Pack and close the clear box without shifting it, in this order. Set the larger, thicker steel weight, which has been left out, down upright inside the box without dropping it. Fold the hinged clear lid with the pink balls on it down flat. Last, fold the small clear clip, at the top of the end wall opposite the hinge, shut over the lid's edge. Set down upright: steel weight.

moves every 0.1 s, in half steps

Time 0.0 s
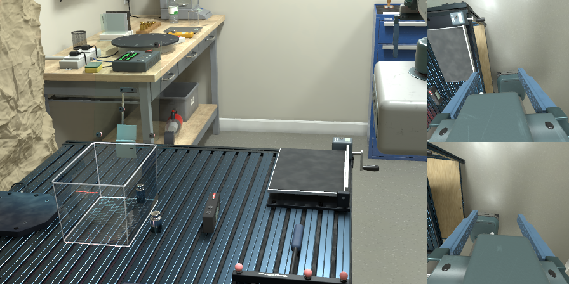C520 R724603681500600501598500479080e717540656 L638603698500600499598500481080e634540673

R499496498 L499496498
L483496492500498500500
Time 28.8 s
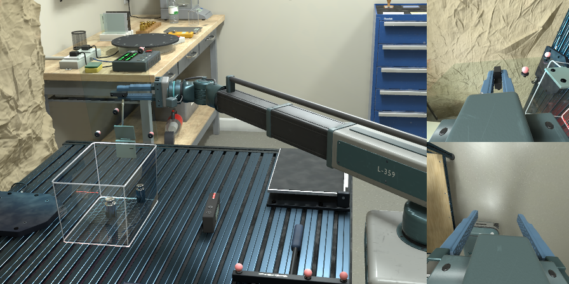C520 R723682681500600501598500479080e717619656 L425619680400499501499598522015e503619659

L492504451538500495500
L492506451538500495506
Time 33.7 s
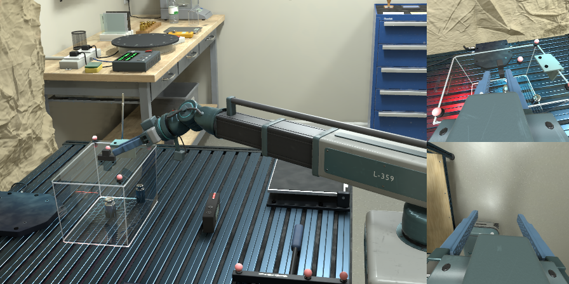C520 R723682681500600500598500479080e717619656 L429648641415545528531500595030e502619607

L485488432502534504500
L471496430500532500497
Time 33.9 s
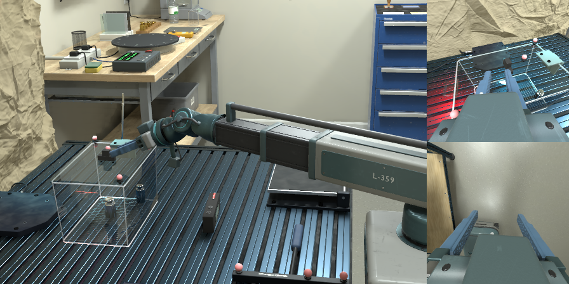C520 R723682681500600501598500479080e717619656 L428647634419543539543499591027e500619595

L463500427499530498500
L461504417496528497497
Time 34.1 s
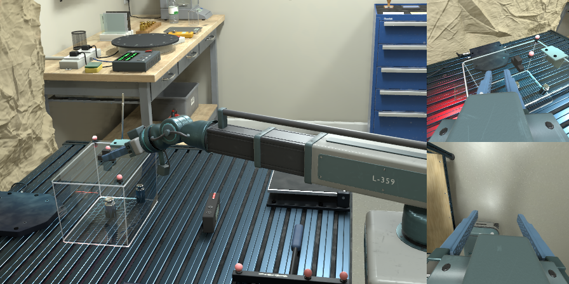C520 R723682681500600500598500479080e718619656 L424647627424544547552499585024e494619584

L459506409495530498500
L464510411494530496497
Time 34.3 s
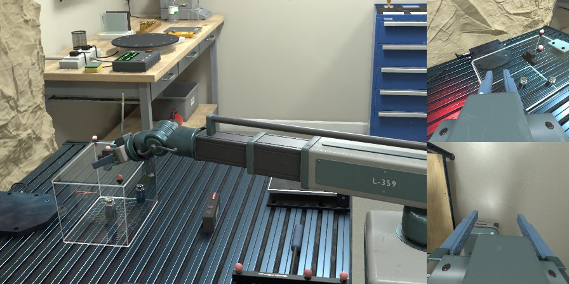C520 R723682681500600500598500479080e718619656 L420648617429545554561500579021e487619573

L465512413493532494500
L468514413494534492497
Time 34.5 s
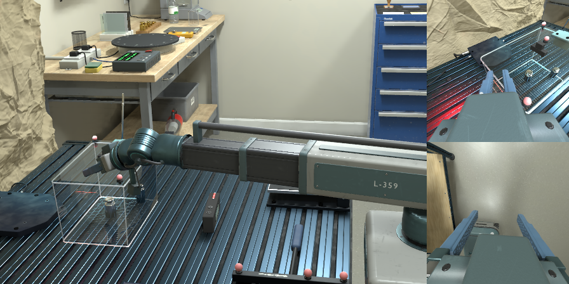C520 R723682681500600500598500479080e718619656 L416650608437548561570501572018e479619562

L470518423491534491500
L478526444489530490497
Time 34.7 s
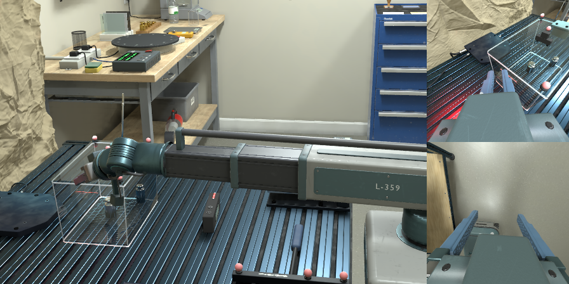C520 R723682681500600501598500479080e718619656 L412652599446551567578500562015e471619552

L484532466484524490500
L491534482483518488497
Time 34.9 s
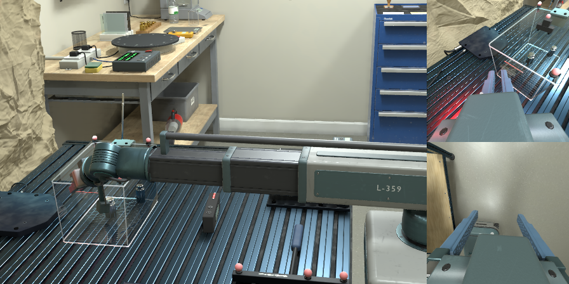C520 R723682681500600501598500479080e718619656 L410655595455557569584500555012e464619548

L497532493483514488500
L499528498484510490497
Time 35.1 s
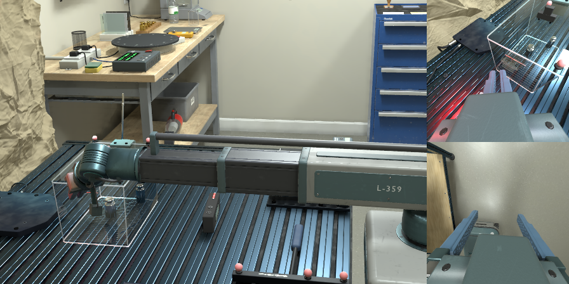C520 R723682681500600501598500479080e718619656 L410659595461563567587499550008e459619548

L501524502485508492500
L502520504486506493500
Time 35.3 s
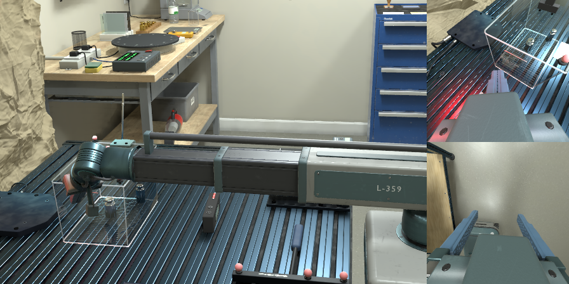C520 R723682681500600501598500479080e717619656 L410662595465568565588499548000e456619549

L503520505486504493500
L504518505488502493500
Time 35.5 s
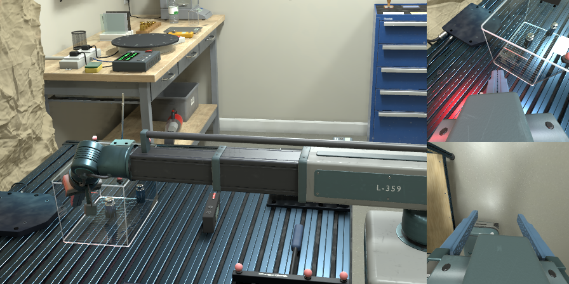C520 R723682681500600501598500479080e717619656 L410665596468572562589500546000e455619552

L503514507488502494500
L504510514492502497500
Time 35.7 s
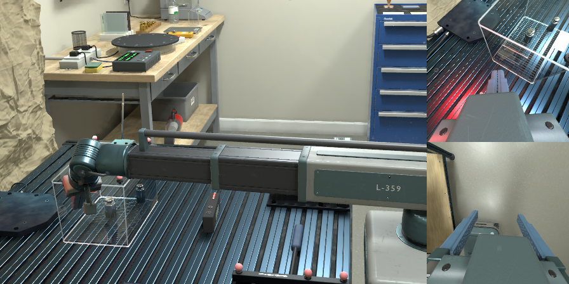C520 R723682681500600501598500479080e717619656 L410667596470575559589500545000e453619554

L507502519
L506490517504500503500
